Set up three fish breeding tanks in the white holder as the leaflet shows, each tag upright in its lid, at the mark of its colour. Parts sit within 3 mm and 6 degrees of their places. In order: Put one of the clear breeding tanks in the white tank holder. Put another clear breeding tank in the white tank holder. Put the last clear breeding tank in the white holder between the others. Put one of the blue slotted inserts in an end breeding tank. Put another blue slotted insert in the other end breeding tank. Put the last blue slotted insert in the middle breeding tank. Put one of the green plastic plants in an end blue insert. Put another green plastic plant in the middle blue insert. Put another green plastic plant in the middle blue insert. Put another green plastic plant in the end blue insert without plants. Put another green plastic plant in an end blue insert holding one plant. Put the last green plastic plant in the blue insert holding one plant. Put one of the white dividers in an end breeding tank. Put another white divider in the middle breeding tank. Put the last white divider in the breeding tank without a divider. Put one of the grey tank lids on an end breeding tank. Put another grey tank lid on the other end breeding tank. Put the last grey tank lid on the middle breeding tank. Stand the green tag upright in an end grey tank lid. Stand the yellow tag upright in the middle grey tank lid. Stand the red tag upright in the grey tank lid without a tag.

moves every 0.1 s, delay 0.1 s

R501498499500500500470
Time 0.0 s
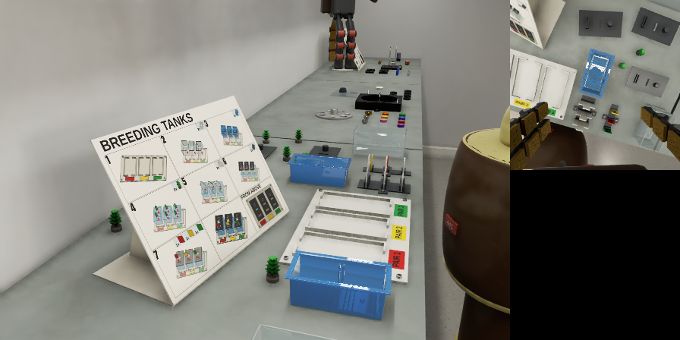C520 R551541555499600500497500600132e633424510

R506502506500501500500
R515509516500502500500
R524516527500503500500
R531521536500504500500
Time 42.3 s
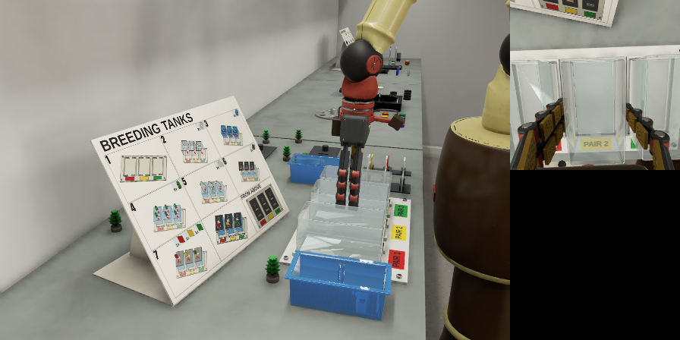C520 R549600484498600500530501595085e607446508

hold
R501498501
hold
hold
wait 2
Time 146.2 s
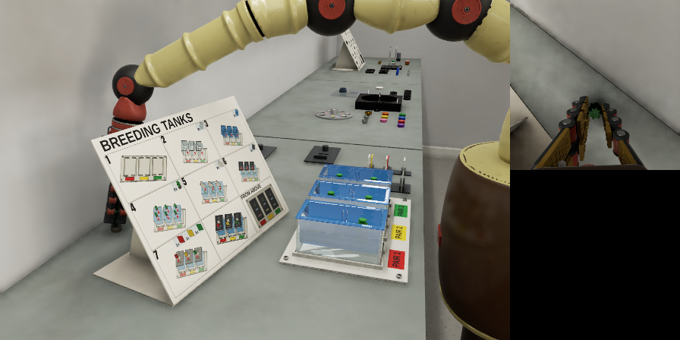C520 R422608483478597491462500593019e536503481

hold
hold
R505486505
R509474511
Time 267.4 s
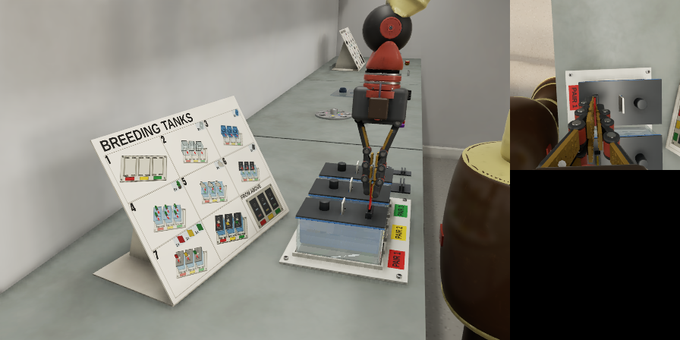C520 R552583453495599487405499531001e618431469

hold
R502500500502500500500
R501500499504500499500
R500502499506500498500
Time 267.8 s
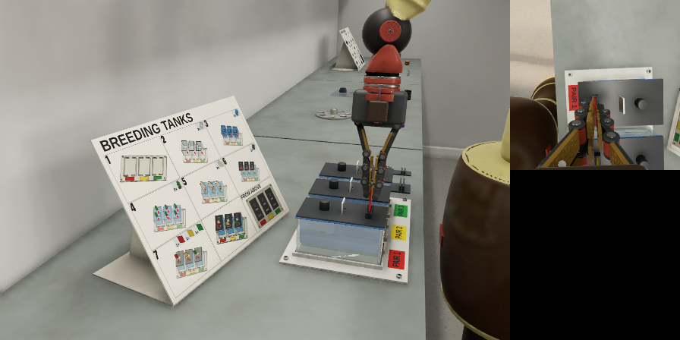C520 R552584453495599489405499531001e617431468

R500503499506500498500
R500503499505500498500
R500503499505500499500
R500502500503500499500
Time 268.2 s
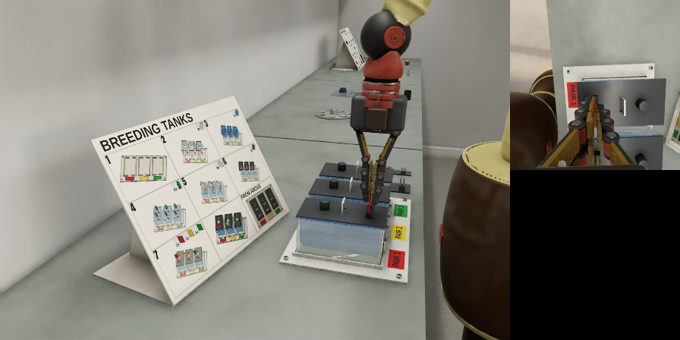C520 R551586452498600498405499531001e613432465

R501501500
R502500501500500500500
hold
hold
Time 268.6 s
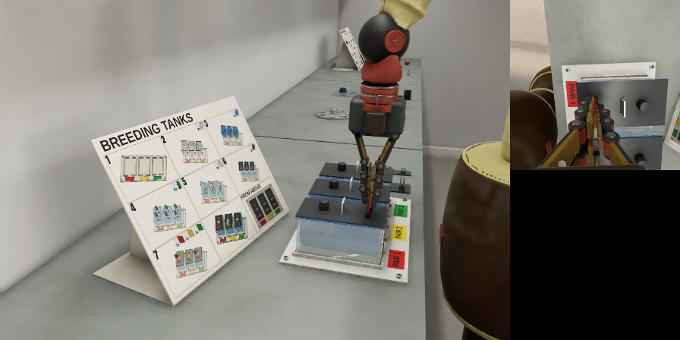C520 R551586452499600500405499531001e612432465

R502500501500500500510
hold
hold
hold
R501499500
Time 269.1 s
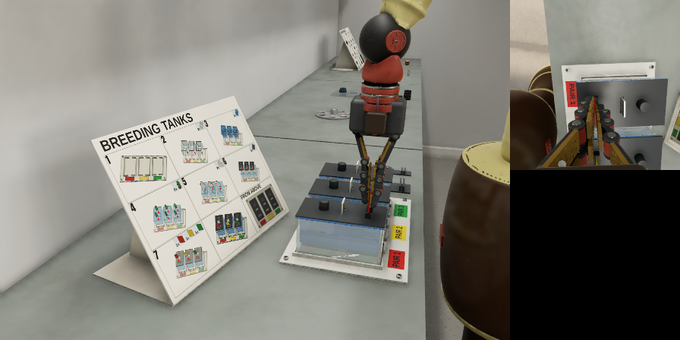C520 R551587452499600500405499531007e612432465

R501498500
hold
hold
hold
R501485501500500500540
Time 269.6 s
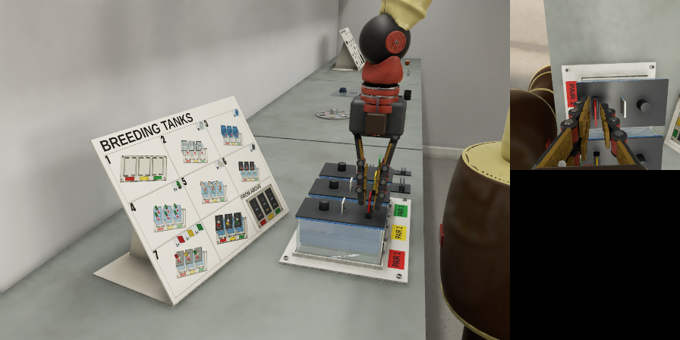C520 R551587452499600500405499531016e612432465

R501470501500500500540
R501457501500500500540
R502451501500500500540
R501448500500500500540
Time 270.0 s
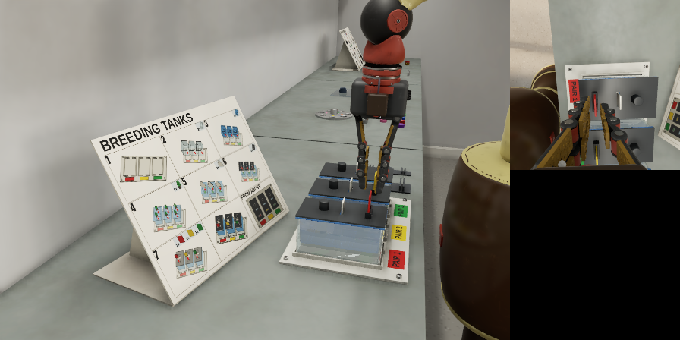C520 R551573452498600500405499531019e625427468

R500450500500500499537
R499458500
R500469500
R501482501
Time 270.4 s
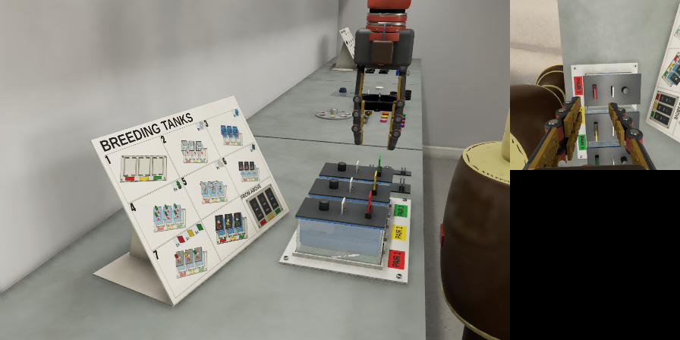C520 R552554452499600500405499531053e636424470

R501493501
hold
hold
hold
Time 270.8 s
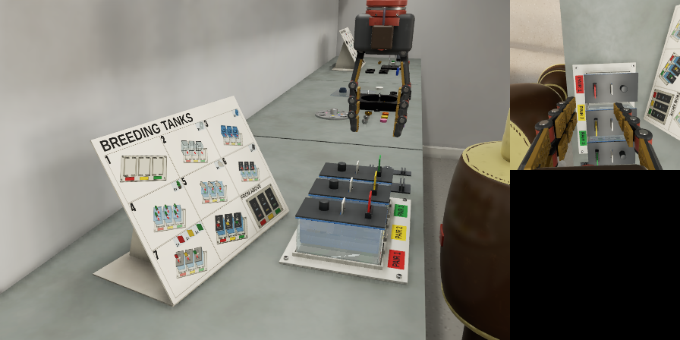C520 R551552452499600500405499531060e637424470

hold
hold
hold
hold
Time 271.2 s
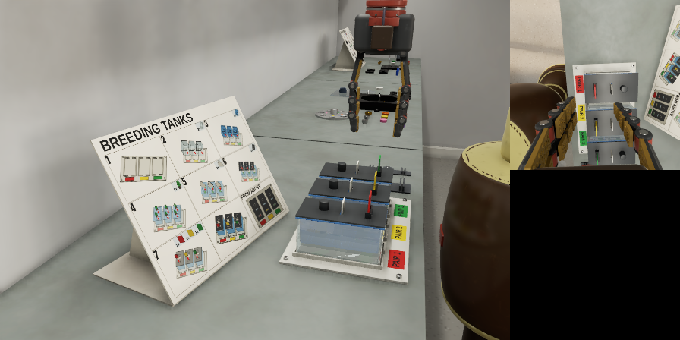C520 R551552452499600500405499531060e637424470

hold
hold
hold
hold
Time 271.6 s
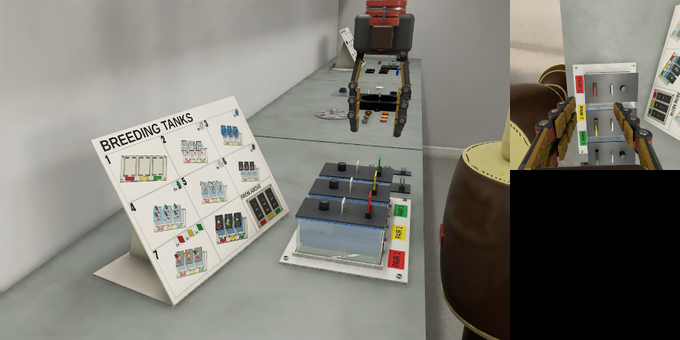C520 R551552452499600500405499531060e637424470

done
